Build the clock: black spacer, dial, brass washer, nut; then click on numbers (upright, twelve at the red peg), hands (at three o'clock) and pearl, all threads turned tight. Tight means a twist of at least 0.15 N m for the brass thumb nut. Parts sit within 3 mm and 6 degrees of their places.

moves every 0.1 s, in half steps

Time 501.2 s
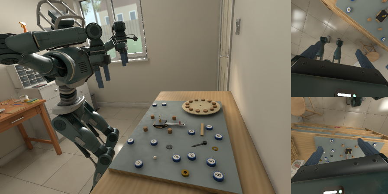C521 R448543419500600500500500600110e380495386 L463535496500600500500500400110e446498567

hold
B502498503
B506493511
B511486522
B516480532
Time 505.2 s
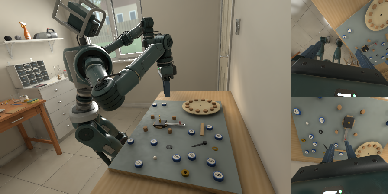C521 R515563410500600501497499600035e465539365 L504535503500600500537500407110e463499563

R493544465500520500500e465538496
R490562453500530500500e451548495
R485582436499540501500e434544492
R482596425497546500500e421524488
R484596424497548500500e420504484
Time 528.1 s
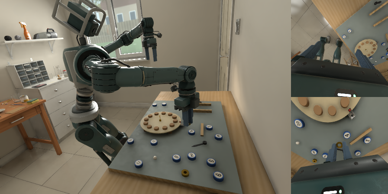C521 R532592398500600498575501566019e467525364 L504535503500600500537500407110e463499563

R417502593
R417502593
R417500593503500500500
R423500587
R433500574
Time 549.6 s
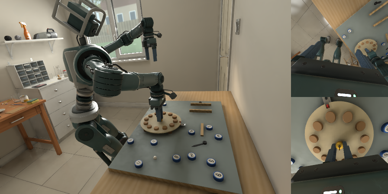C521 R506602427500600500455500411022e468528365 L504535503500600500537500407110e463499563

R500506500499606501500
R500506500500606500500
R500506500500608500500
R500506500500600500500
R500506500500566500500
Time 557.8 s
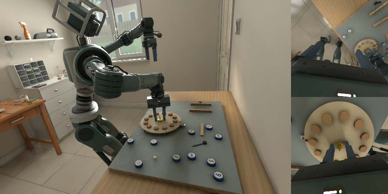C521 R506602427500600500400500496033e468530365 L504535503500600500537500407110e463499563

R500498500500474500500
R500498500500430500500
R500498500500400500500
R500500500500390500500
R500500500501388501500
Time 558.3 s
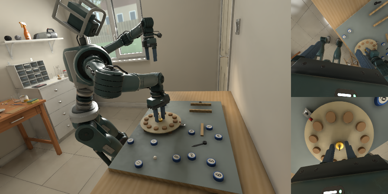C521 R506602427500600500429500429033e468529365 L504535503500600500537500407110e463499563

R500500500501386501500
R501500499500388500500
R501500499501386499500
R500500500500388500500
R499500501500388500500
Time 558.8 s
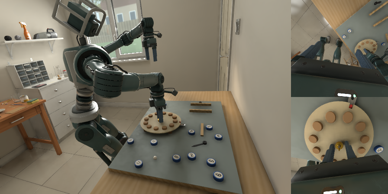C521 R506602427500600500525500403033e468529365 L504535503500600500537500407110e463499563

R499500501501388501500
R500500500501388501500
R501500499500388500500
R500500500500388500500
R500500500500388500500
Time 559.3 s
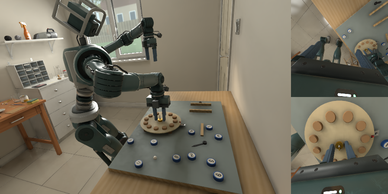C521 R506602427500600500596500473033e468529365 L504535503500600500537500407110e463499563

R500500500500388500500
R500500500500388500500
R500500500501388501500
R500500500501388501500
R500500500500388500500
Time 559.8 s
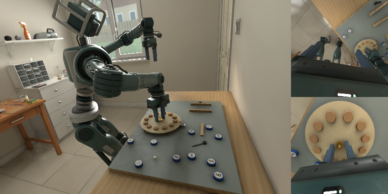C521 R506602427500600500573500569033e468529365 L504535503500600500537500407110e463499563

R500500500500388500500
R500500500500386500500
R500500500500404500500
R500500500500434500500
R500500500500464500500
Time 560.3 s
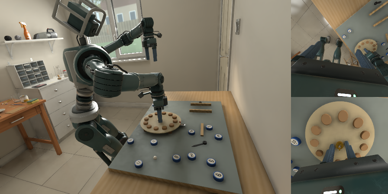C521 R506602427500600500499500600033e468529365 L504535503500600500537500407110e463499563

R500500500500486500500
R500500500500496500500
hold
R500500500500500500467
hold
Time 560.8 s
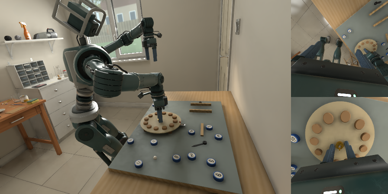C521 R506602427500600500495500600028e468529365 L504535503500600500537500407110e463499563

hold
hold
hold
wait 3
R500502500500544500500
R500502500500588500500
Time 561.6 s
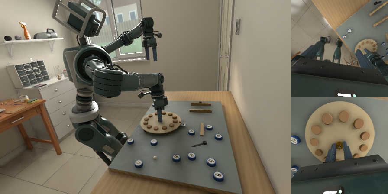C521 R506602427500600500508500600022e468529365 L504535503500600500537500407110e463499563

R500502500500604500500
R500502500500606500500
R500502500500606500500
R500502500500606500500
R500502500500606500500
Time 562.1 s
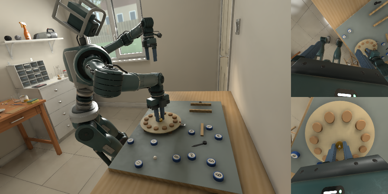C521 R506602427500600500587500549022e468529365 L504535503500600500537500407110e463499563

R500502500500606500500
R500502500500606500500
R500502500500606500500
R500502500499606499500
R501502501499606499500
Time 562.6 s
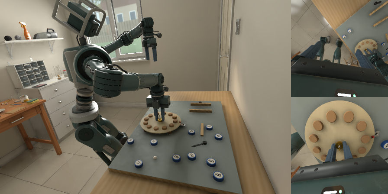C521 R506602427500600500589500455022e468529365 L504535503500600500537500407110e463499563

R501502501500606500500
R500502500500606500500
R500502500499606499500
R501502499500606500500
R501502499500606500500
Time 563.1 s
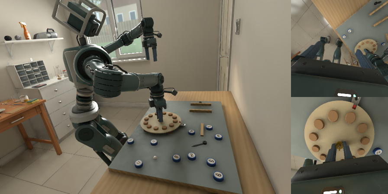C521 R506602427500600501512501401022e468528365 L504535503500600500537500407110e463499563

R501502499497606500500
R500502500497606500500
R500500500500496500500
hold
hold
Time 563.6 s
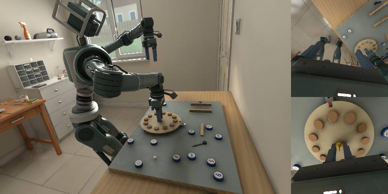C521 R505602427500600500475500403022e468529365 L504535503500600500537500407110e463499563

hold
hold
R500502500500508500500
R500502500500516500500
R500502500500514500500
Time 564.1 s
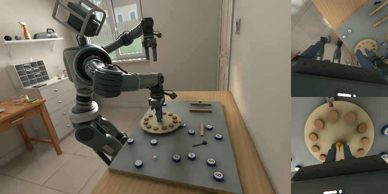C521 R505602427500600500469500405022e468529365 L504535503500600500537500407110e463499563

hold
hold
R500502500500510500500
R500502500500518500500
R500502500500522500500
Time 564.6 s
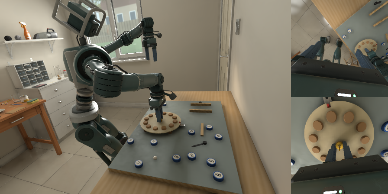C521 R505602427500600500461500408022e468529365 L504535503500600500537500407110e463499563

R500502500500522500500
hold
hold
hold
R500502500500504500512
hold
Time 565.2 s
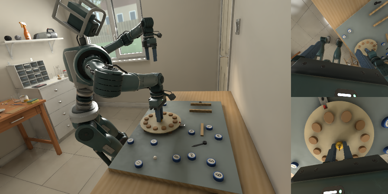C521 R505602427500600500455500411025e468529365 L504535503500600500537500407110e463499563

hold
hold
R501492499
R503476500500498500500
R521472493500484500505
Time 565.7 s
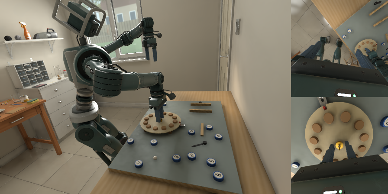C521 R506600427500600500454500411034e467528365 L504535503500600500537500407110e463499563

R552486482500460500500
R579498472500438500500
R598502465500424500500
R608500464500416500500
R611500464500412500500
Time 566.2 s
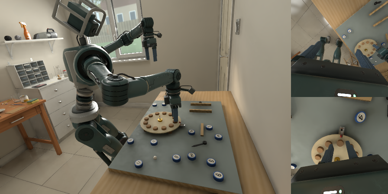C521 R527598419500600501509501400039e472539369 L504535503500600500536500407110e463499563

R609500463499412499500
R609500463499414499500
R605504464499418499500
R596510467499424499500
R575512474499440499500
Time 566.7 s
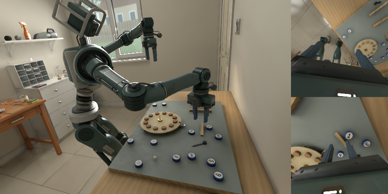C521 R555600410499600501576501435039e486550382 L504535503500600500537500407110e463499563

R545508483499462499500
R521506490497482497500
hold
hold
R500500500500500500500
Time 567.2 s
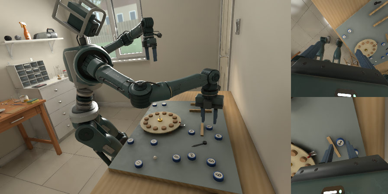C521 R561601407500600500586500449039e489550386 L504535503500600500537500407110e463499563

hold
hold
R501512496500502500500
R501524493
R500528494
R499524499
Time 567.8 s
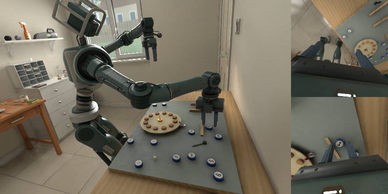C521 R561605407500600500586500449039e489551387 L504535503500600500537500407110e463499563

R500514500
R500506500
hold
R500502500500502500461
hold
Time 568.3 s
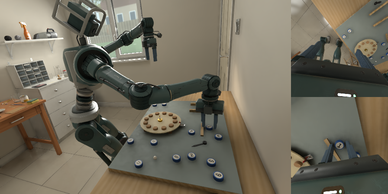C521 R561607407500600500586500448036e489552387 L504535503500600500537500407110e463499563

hold
hold
hold
hold
R497478500
R492456500500502500500
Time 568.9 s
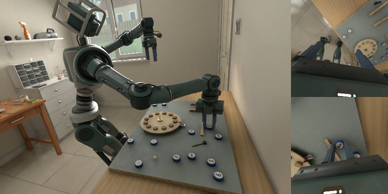C521 R561606407500600500585500448029e489551387 L504536503500600500537500407110e463499563

R466448503499514499500
R436458509500526500500
R412476511501536499500
R398492511501542501500
R392500513501544501500
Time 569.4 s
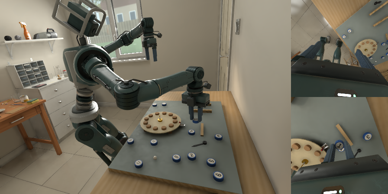C521 R544597409501600499570499428029e477543373 L504535503500600500536500407110e463499563

R392500513501544501500
R400500512501540501500
R412502511501536501500
R441504508501524501500
R467506504501514501500
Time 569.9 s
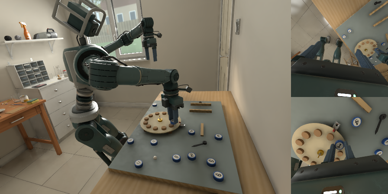C521 R520597412501600499543499410029e466521364 L504535503500600500537500407110e463499563

R487504501
R496502501
hold
hold
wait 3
R499504499501502499500
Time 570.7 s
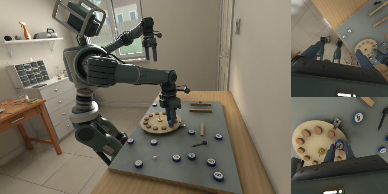C521 R518597412500600500541500409029e465520364 L504535503500600500536500407110e463499563

R499510499
R499516499500502500500
R500520500
R500518500
R500516500
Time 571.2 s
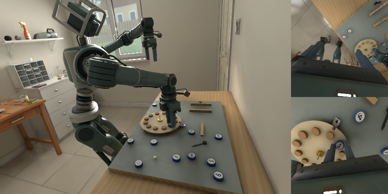C521 R518601412500600500539500408029e466521364 L504535503500600500537500407110e463499563

R500518500
R500524500
hold
hold
R500512500
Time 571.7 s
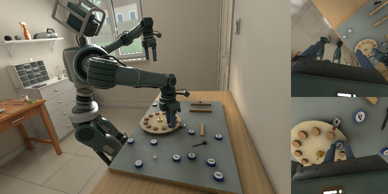C521 R518601412501600500539500408029e466522364 L503535503500600500536500407110e463499563

R500502500501500501510
R500500500
hold
hold
R500496500
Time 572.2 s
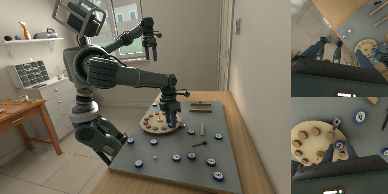C521 R518601412500600500539500408039e466521364 L504535503500600500537500407110e463499563

R501484499500498500500
R503474492500492500500
R509480460500466500500
R516494428500436500500
R522500408500418500500
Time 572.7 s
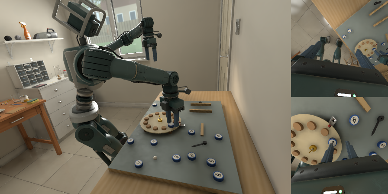C521 R520598404500600500561500421039e463513364 L504535503500600500537500407110e463499563

R525500403500412500500
R523502401500410500500
R523506401500408500500
R523510401499406499500
R523518404499408499500
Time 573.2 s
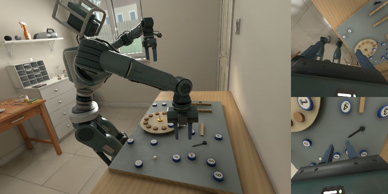C521 R526599378500600501600500491039e461509363 L504535503500600500537500407110e463499563

R522522414500418500500
R513518442499444501500
R506510472497470500500
R501504490499488499500
R500500497
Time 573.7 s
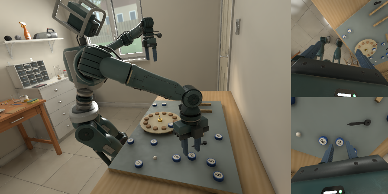C521 R530602364501600500594499535039e462513363 L504535503500600500537500407110e463499563

hold
hold
hold
R501512501499500501500
R501524501
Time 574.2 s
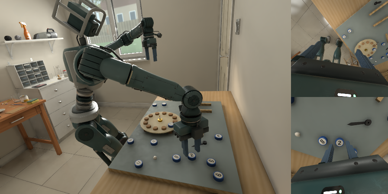C521 R530604364500600500594500535039e463514363 L504535503500600500537500407110e463499563

R500528503
R500522500
R500514500
R500506500
hold
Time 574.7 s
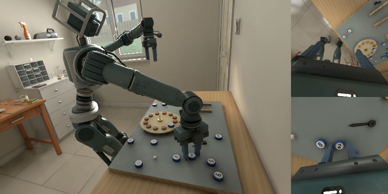C521 R530608364500600500594500535039e464517363 L504535503500600500536500407110e463499563

R500500500500500500461
hold
hold
hold
hold
hold
